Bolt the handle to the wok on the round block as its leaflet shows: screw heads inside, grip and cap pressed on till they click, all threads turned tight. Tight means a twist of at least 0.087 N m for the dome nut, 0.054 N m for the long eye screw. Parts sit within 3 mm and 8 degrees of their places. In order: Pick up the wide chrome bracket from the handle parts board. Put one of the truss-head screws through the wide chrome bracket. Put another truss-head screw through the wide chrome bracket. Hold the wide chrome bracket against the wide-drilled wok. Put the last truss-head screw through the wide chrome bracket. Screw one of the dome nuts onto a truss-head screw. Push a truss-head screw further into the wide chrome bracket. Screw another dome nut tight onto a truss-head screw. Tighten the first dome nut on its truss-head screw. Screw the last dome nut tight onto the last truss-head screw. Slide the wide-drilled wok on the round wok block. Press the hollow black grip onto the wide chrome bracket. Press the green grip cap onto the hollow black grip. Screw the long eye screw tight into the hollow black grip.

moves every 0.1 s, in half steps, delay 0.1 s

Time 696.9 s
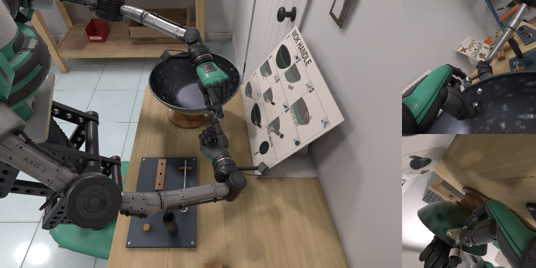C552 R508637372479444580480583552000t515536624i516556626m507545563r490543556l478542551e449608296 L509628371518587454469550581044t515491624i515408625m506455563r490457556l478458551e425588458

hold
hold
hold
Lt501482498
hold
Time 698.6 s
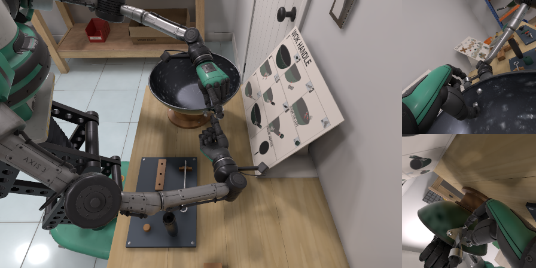C552 R508637372479444580480583552000t515536624i516556626m507545563r490543556l478542551e449608296 L509628371518587454468550581044t515491624i515408625m506455563r490457556l478458551e425588458

hold
R499498503
hold
hold
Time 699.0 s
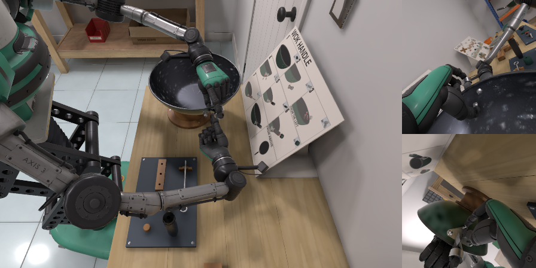C552 R508637372479444580480583552000t515536624i516556626m507545563r490543556l478542551e449608296 L509628371518587454468550581044t515491624i515408625m506455563r490457556l478458551e425588458

R501500502 Lt502482499
R499498503
hold
R501500502
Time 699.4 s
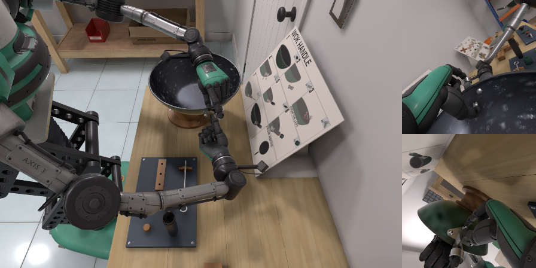C552 R508637373479444580480583552000t515536624i516556626m507545563r490543556l478542551e449608295 L509628371518587454469550581045t515491625i515408625m506455563r490457556l478458551e425588458

Lt501482498
hold
hold
hold
Rt502512496i501489496
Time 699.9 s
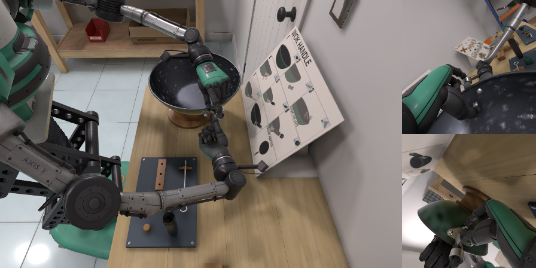C552 R508637373479444580480583552000t515536624i516556626m507545563r490543556l478542551e449608296 L509628371518587454469550581045t515491624i515408625m506455563r490457556l478458551e425588458

hold
hold
hold
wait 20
R500498500
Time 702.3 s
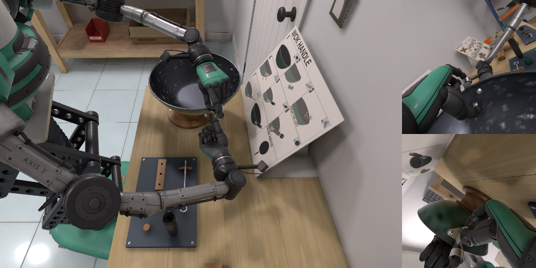C552 R508637373479444580480583552000t515536624i516556626m507545562r490543556l478542551e449608296 L509628371518587454468550581045t515491624i515408625m506455563r490457556l478458551e425588458

hold
R498496501
hold
R499496503
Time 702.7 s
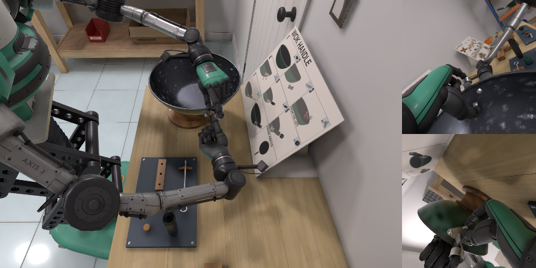C552 R508636373480444581480583552000t516537624i516556626m507545562r490543556l478542551e448608295 L509628371518587454468550581045t515491624i515408625m506455563r490457556l478458551e425588458

hold
hold
Li501514501
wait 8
Rt501507498i501493498m500500501r500500501l500500501
Rt500496500i500504500m500500502r500499502
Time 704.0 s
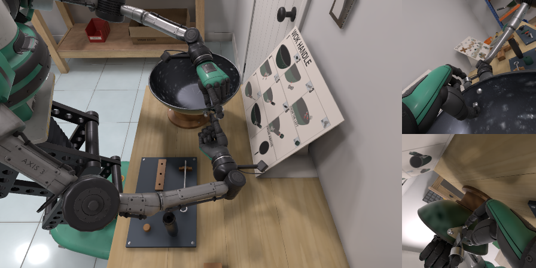C552 R508636373480444581480583552000t516537624i516557626m507545563r490543556l478542551e448608295 L509628371518587454468550581045t515491624i515408625m506455563r490457556l478458551e425588458

Rt499495500i501505500m500500503l500499502
Rt496496500i504503500r500499502l501499502
Rt492500500i507500500m500499502r500500502l501499502
R500500500t490503500i509496500m500499502r500500502
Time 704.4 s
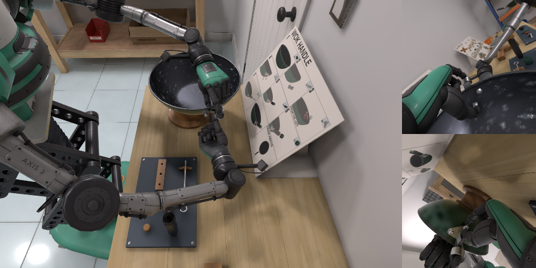C552 R508636373479444580480583552004t515534624i517561626m507545565r490542558l478541553e448608295 L509628371518587454468550581044t515491624i515408625m506455563r490457556l478458551e425588458

Rt492504500i506495500l500500501
Rt499506500i502493499m500500502r500500501l500500501
Rt505510499i496490498r500500501
Rt509512498i495488496
